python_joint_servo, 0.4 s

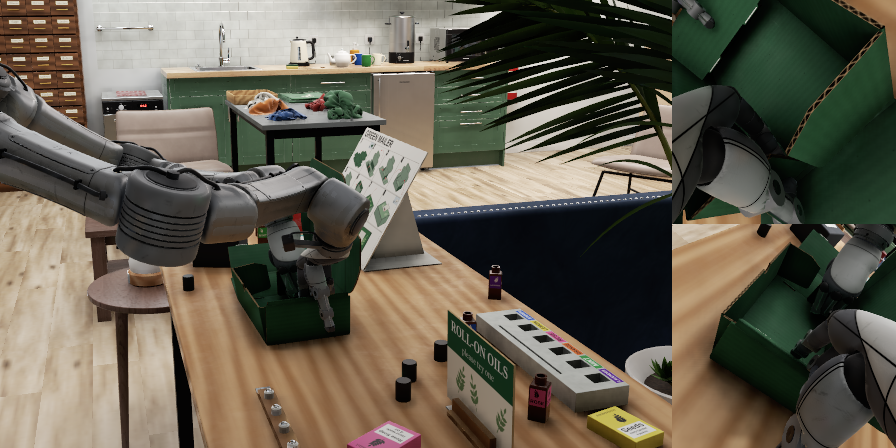R joints 57 49 -61 90 100 -61 -52, 644 -163 64, 2 -2 -100, -5 100 -2, 76, tips 9 -10 133, 16 117 132, 7 47 80, -11 44 71. L joints 46 34 -53 92 61 -66 -37, 662 104 4, 21 22 -95, -5 98 21, 0, tips 18 -38 121, 21 -53 119, 7 -49 68, -11 -47 60. Torso joints 722. Base. Camera 330 -1430 571, 26 93 -26, 96 -27 -1
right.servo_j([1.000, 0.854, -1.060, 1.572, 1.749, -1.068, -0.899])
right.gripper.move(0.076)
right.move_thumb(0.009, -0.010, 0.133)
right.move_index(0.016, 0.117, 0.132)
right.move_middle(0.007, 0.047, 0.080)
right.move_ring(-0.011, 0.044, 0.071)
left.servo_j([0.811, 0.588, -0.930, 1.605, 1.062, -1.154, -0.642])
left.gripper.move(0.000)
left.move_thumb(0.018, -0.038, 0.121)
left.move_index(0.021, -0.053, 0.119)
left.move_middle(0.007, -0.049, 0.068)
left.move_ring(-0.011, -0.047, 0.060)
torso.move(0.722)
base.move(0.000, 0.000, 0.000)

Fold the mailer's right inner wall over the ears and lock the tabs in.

right.servo_j([1.093, 0.802, -1.195, 1.592, 1.562, -1.156, -0.707])
right.gripper.move(0.060)
right.move_index(0.020, 0.091, 0.139)
right.move_ring(-0.011, 0.043, 0.071)
left.servo_j([0.801, 0.578, -0.939, 1.573, 1.063, -1.137, -0.662])
left.move_thumb(0.021, -0.066, 0.110)
left.move_index(0.023, -0.038, 0.111)
left.move_middle(0.007, -0.049, 0.067)
torso.move(0.720)
